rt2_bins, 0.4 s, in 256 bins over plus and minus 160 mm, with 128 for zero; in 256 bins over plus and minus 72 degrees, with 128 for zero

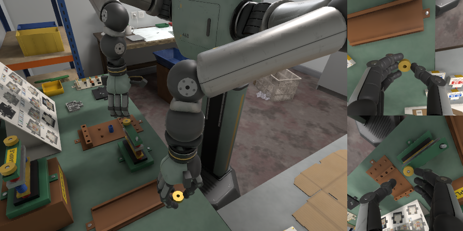R 467 -28 176, 0 -1 -100, 71 70 -1, 39, tips 0 -29 145, 23 28 147, 0 28 147, -23 28 147. L 531 340 128, 3 -2 -100, -88 47 -3, 24, tips 0 21 146, 23 -12 146, 0 -21 147, -23 -14 146. Base. Camera 750 564 600, -54 -61 -58, -75 66 0

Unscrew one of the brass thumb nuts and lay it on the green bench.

0 132 138 127 128 128 104 177 128 128 128 128 128 128 128 128 128 128 128 128 130 139 69 128 129 125 237 128 123 127 128 130 127 128 130 126 128 130 127 128 128 128
